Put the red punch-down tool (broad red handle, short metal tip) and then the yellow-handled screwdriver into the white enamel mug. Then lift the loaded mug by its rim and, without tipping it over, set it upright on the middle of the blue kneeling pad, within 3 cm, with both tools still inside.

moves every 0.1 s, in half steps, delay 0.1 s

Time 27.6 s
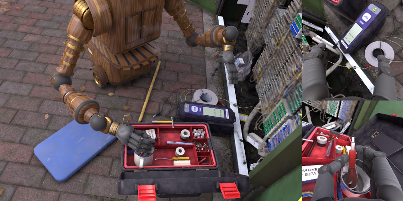C550 R516710366595515471482452414020t500480645i523517647m500517647r477516646e403709446 L611705465497581441449549571126t500576645i523426647m500426647r477426647e584711560

R497500500t500496500i500505500m500504500
Rt500499500
hold
hold
hold
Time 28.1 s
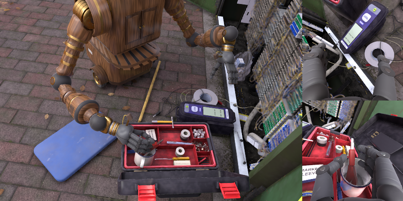C550 R515710366595515471481452414027t500477645i523521647m500521647r477521646e403709446 L611705465496581441449549571126t500576645i523426647m500426647r477426647e584711559

R503498500
R506496500500500503500
R511494500500498506500 L500498500
R516492499501498507500
R517492497503498508500
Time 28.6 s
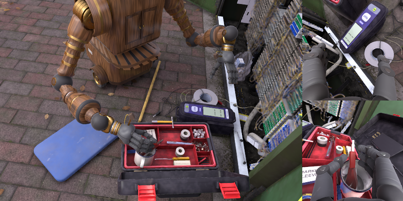C550 R518709366594518472484452414027t500477645i523521647m500521647r477521646e406710445 L611704465496581441449549571126t500576645i523426647m500426647r477426647e583711559

R517492500501498510500
R513494504501494510500
R507496507501490507500
R500500511500486503500
R494500517500484500500
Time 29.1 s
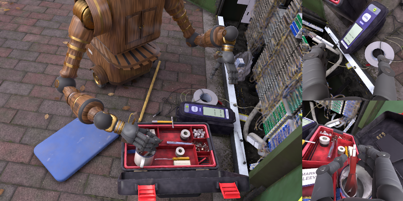C550 R521708368595525480494452412027t500477645i523521647m500522647r477521646e409710442 L611704465496581441449549571126t500576645i523426647m500426647r477426647e584711559

R492498517500484500500
R490498516500484500500
R487498513500482500500
R484498510500482500500
R486494506500486500500
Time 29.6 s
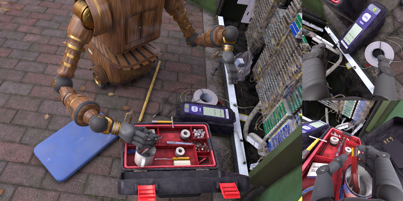C550 R518708372597525495508452413027t500477645i523521647m500522647r477521647e406707439 L611705465496581441449549571126t500576645i523426647m500426647r477426647e584711560

R489492503500490500500
R492492500
R494496494 L500500500
R499496496
R500496497
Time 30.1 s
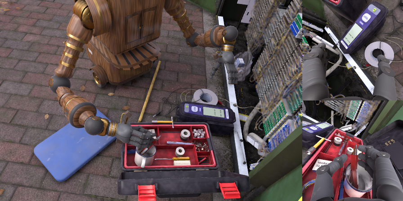C550 R515706372597525499512452413027t500477645i523521647m500522647r477521647e405705438 L610704465496581441449549571126t500576645i523426647m500426647r477426647e584711560

R500498497
hold
hold
hold
L500500500
R497498500
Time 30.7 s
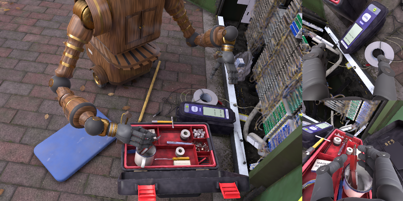C550 R515706371597525499512452413027t500477645i523521647m500522647r477521647e405704437 L611705465496581441449549571126t500576645i523426647m500426647r477426647e584711560

R493496501
R487490501 L500498500
R480484497501498501500
R477480492503498506500 L500498500
R487474479507500516500 L500498500
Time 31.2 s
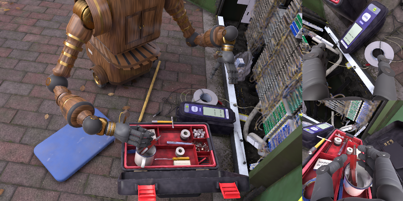C550 R512704371597526500513453413027t500477645i523521647m500522647r477521647e401700435 L611705465496581441449549571126t500576645i523426647m500426647r477426647e583711560

R504472467511502525500
R525476452513504535500 L499500499
R542480443514506542500
R552480442517506545500
R554482443517508548500
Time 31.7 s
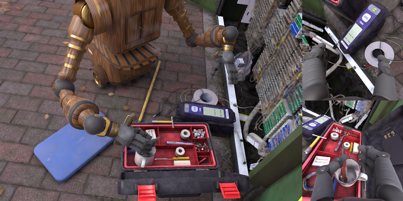C550 R517698359585553502522469408027t500477645i523521647m500522647r477521647e427698421 L610704465496581441449549571126t500576645i523426647m500426647r477426647e583711559

R555486445516510549500
R558498459512512554500
R552514476510514561500
R545538503507518564500
R538560527503520565500 L501500499
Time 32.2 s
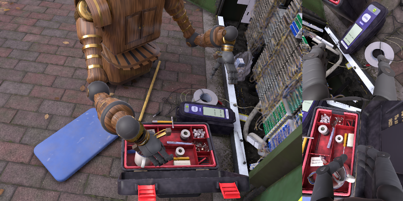C550 R531699349549587505521494402027t500477645i523521647m500522647r477521647e467683414 L610704465496581441449549571126t500576645i523426647m500426647r477426647e584711559

R533570541499518564500 L503500500
R528568545496516558500
R519556538495512545500
R509540525496508530500
R504522513499504516500
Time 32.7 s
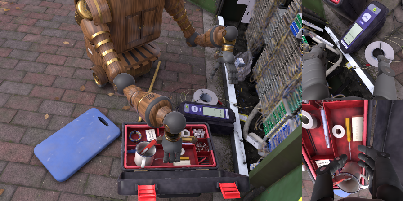C550 R537716359501600500507500400027t500477645i523521647m500522647r477521647e487681424 L611705465496581441449549571126t500576645i523426647m500426647r477426647e584711560

hold
R499500501499500501500 L499498501
hold
Ri500498499m500498499
R496502499t500505500i500494499m500494499r500495500
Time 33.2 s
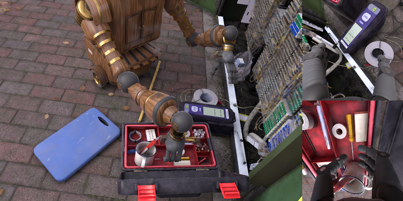C550 R538718360496600500506500400027t500477645i523521647m500522647r477521647e488681425 L611704466497581441449549571126t500576645i523426647m500426647r477426647e584711560

R496506499i500494500m500494500
R496516499500500497500r500495500
R497522500500500494500t500503499i500499500m500499500r500498500
R497528500t500510496i500495498m500495498r500495498
R496532499500500497500t500503499i500498499m500498499r500499499
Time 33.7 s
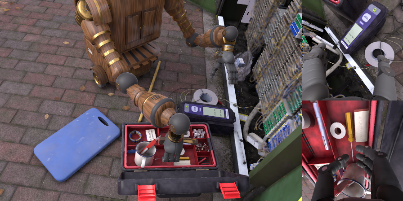C550 R537722360499600500506500400016t500482644i523516647m500516647r477516646e486684426 L611704465496581441449549571126t500576645i523426647m500426647r477426647e583711559

R496534501t500507498i500496499m500495499r500496499
R496528501t500508498i500495499m500495499r500496499
R496524501t500496502i500502501m500502501r500502501
R496520499
R499516499t500493503
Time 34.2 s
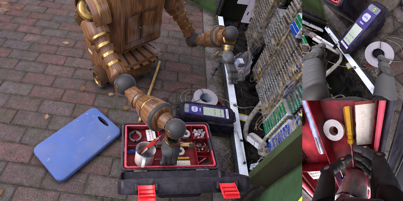C550 R536730360499600500506500400006t500488643i523512646m500512646r477513645e484687427 L611704465496581441449549571126t500576645i523426647m500426647r477426647e584711559

R500510500
R500508500
hold
R500508500i500502500
Rr500501501
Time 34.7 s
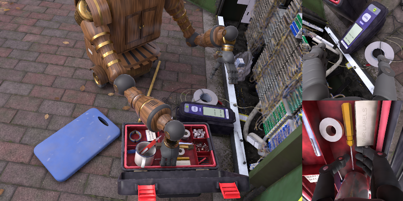C550 R536731360500600499506500400013t500484645i523514646m500515646r477515646e484687427 L611704465496581441449549571126t500576645i523426647m500426647r477426647e584711559

Rt500498501i500502501
hold
hold
Rt500499500i500501500r500499500
Rt500504500i500495500m500496500r500495500
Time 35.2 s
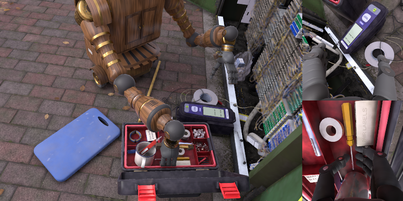C550 R536731360500600499506499400013t500484645i523515647m500515646r477515647e484687427 L610704465496581441449549571126t500576645i523426647m500426647r477426647e583711559

R499508501
Rm500495500r500495500
R500508500t500504500i500495500m500495500r500495500
Rt500504500i500495500m500495500r500495500
Rt500504500i500495500m500495500r500495500
